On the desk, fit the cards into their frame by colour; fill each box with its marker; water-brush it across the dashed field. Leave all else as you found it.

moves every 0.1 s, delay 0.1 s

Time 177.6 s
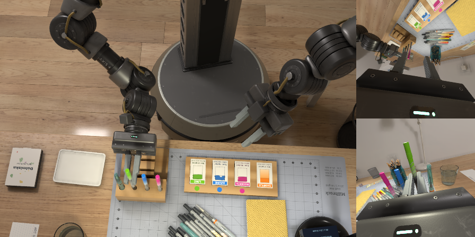C567 R473768319491500400400500509009e435743422 L540739340449582475544500410044e628663385

R500501501
hold
hold
R500505500
R500511500
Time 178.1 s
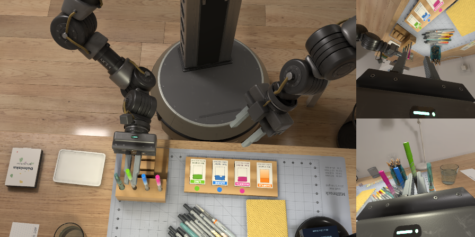C567 R473769320491500400400500509009e436744422 L540739340449582475544500410044e628663385

R500517500
R500519500
R500518500
R500515500
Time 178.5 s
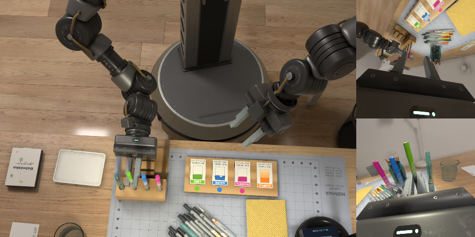C567 R473776319491500400400500509009e439746423 L540739340449582475544500410044e628663385

R500509500
Re501499497
hold
hold
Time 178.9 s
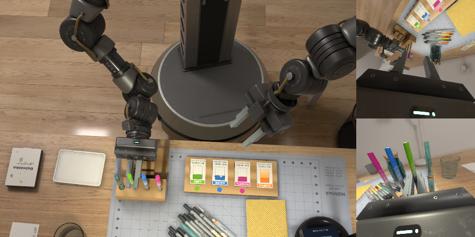C567 R473778319491500400400499509009e441746423 L540739340449582475544500410044e628663385

hold
R500499500500500500523
hold
hold
hold
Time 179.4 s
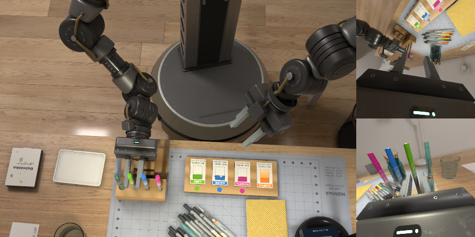C567 R473778319491500400400500509028e440746422 L540739340449582475544500410044e628663385

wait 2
R500500503
R501500508
R500501515
R497502521
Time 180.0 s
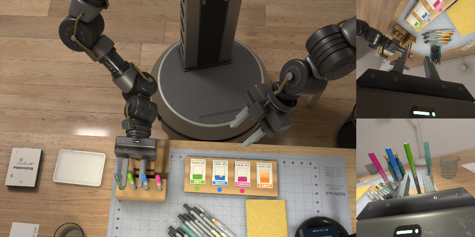C567 R473778321491500400400500509032e440746424 L540739340449582475544500410044e628663385

R491504522
R484507516499500500500
R481509510
R482507504
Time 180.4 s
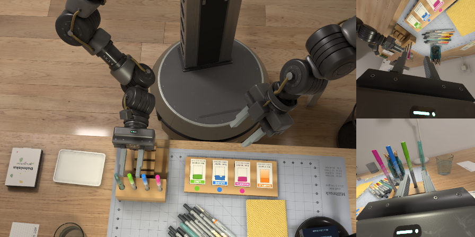C567 R470780328491500400400500509032e437746428 L540739340448582475544500410044e628663385

R488505502
hold
hold
hold
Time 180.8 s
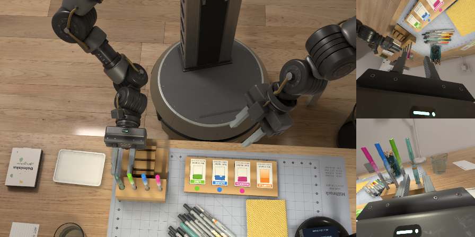C567 R465782329491500400400500509032e435746429 L540739340449582475544500410044e628663385

R500500496
R499500491
R499500484
R499501480
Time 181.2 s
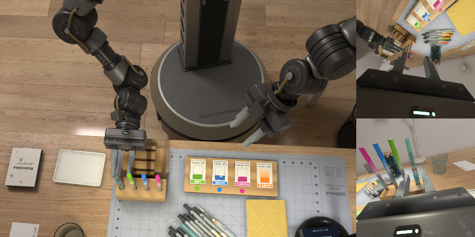C567 R464782326491500400400500509032e436745427 L540739340449582475544500410044e628663385

R499501481
R499500486500499499500
R499500493
hold
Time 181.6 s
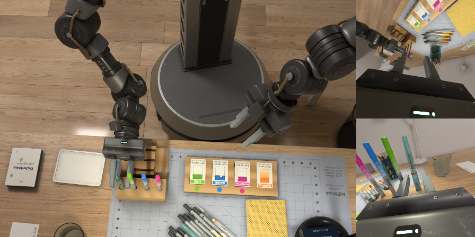C567 R464782320491500400400500509032e437745424 L540739340449582475544500410044e628663385

hold
hold
R500500500500500501468
hold
R500500500500500500500
